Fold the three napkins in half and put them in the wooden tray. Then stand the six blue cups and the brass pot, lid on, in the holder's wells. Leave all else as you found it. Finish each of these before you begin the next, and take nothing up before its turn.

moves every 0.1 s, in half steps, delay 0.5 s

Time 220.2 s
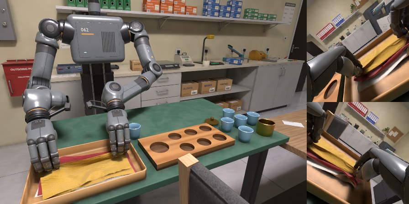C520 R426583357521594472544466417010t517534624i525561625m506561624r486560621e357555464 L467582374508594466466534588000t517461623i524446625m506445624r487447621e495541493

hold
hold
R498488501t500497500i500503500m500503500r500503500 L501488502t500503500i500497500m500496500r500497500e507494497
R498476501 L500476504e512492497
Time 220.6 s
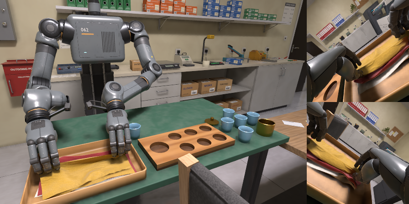C520 R427582356521594472544466417020t517529624i525565625m506565625r486565621e358555463 L467582373507594466466534588018t517471623i525435624m506436624r486439620e495541493

R497464503 L499464507500498500500
R496456506t500498500i500502500m500502500 L498458512502498499500t500502500r500498500
R496452510t500493500i501507500m500507500r499506500 L498454516t500507500i501494500m500494500r499493500
R497452514501502502500t500493500i501507500r499507500 L498450520503500501500t500507500i501493500m500493500r499493500
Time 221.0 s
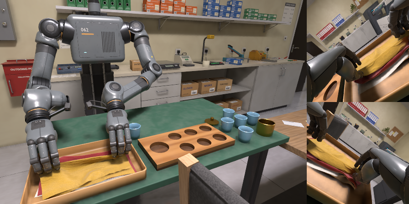C520 R427581356521594472544466417021t517528624i525565625m506565625r486566621e357555463 L467581373508594466466534587021t517472624i525434625m506435624r486434621e495540493

R496454521503500503500 L498452527505500502500
R494456528506500504500 L500456530507500501500
R494460533508500503500 L501460534507500501500e521496509
R495466535508500503500 L499466535507500501500e521496509
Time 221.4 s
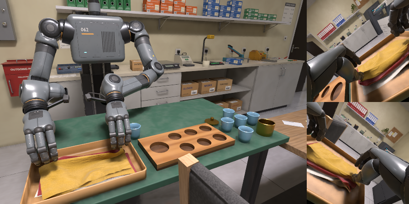C520 R426572357521594472543466417029t517524624i526569625m506570625r485569621e356554462 L466573376508594467465534587028t517476624i526431625m506431624r485430621e498539493

R495474530506500504500 L499474529505500502500
R496482523505500502500 L500482522505500502500
R499492513 L500490511
L499496503
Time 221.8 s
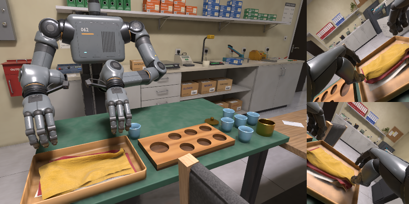C520 R424563363518595476544470415039t517519624i526575625m506574625r485575621e354554462 L466563383506595471465530589039t517481624i526425625m506425624r485425621e502539496

R500500500
hold
L501500497t500496500i500503500m500502500r500502500
L504502488503498501500t500494500i500505500m500504500r500505500
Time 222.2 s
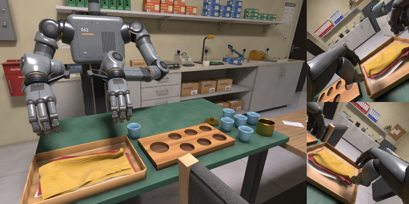C520 R424558369517596479544473414039t517519624i526575625m506574625r485575621e353554463 L466559388505596474465526590040t517481624i526425625m506425624r485425621e504539497

L507506475506498500500i500505500m500504500
L508512462508498499500t500495500i500505500m500504500r500505500
L513518453509498501500t500496500i500505500m500504500r500505500
L514524451509498501500t500496500i500505500m500504500
R500500500 L513528453508498499500t500496500i499505500m500504500r500504500
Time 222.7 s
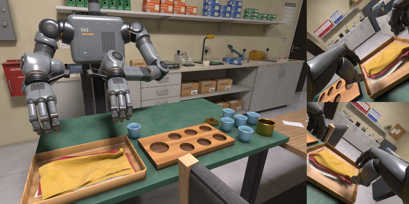C520 R424558369517596479544474414039t517519624i526575625m506574625r485575621e353554463 L466559386505597475464525590035t517478624i526427625m506426624r485427621e503538496

L510530457506498500500t500496500i499505500m500504500r500504500
L511534463504498500500t500496500i499505500m500504500r500504500
L509538470t500495500i499506500m500504500r500504500
L507542475t500495500i499506500m500504500r500504500
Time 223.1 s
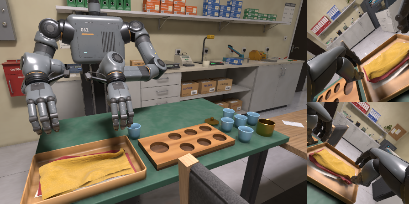C520 R424559369517596479544474414039t517519624i526575625m506574625r485575621e353554463 L469563377506598482463519591024t517473624i525433625m506432624r486433621e499534488

L505544481t500495500i499506500m500504500r500504500
L505546485t500495500i499506500m500504501r500505500
L503540490t500495500i499506500m500504501r500505500
L502528495t500495500m500505500r500505500
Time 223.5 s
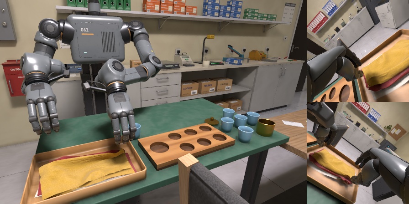C520 R424559368517596479544474414039t517519624i526575625m506574625r485575621e353554463 L471570369506599486462515591013t517468624i525439625m506436624r486438621e493531483

L502514499t500495500m500506499r500505500
Lm500506499
Lt500495498i500503498m500502499
Lt500496499i500503499r500501500
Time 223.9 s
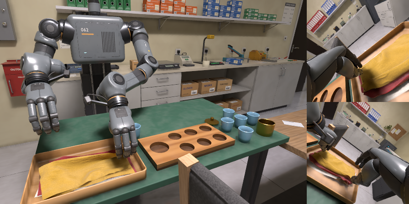C520 R424559368517596479544474414039t517519624i526575625m506574625r485575621e353554463 L472580365506599486462515591002t517462624i524446625m506441625r487443621e489531481

hold
L500502500t501495498m500501500
L500504500t501496498i500504498m500501500
L500506500e503494497
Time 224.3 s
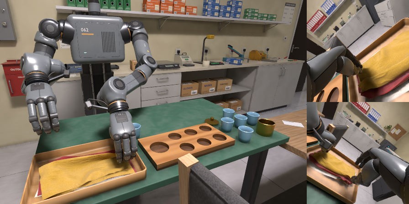C520 R424559369517596479544474414039t517519624i526575625m506574625r485575621e353554463 L472582365506599486462516591000t516459624i524448625m506447624r487448621e488531481

L500506500t501496499
L500508500500502500500
L500510500
L500510500
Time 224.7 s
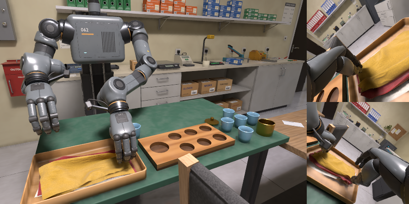C520 R424559368517596479544474414039t517519624i526575625m506574625r485575621e353554463 L472582365506599486462516591000t516458623i524448625m506447624r487448621e488531481

L500510500
L500510500
L500510500
L500508500i499507498r500504500
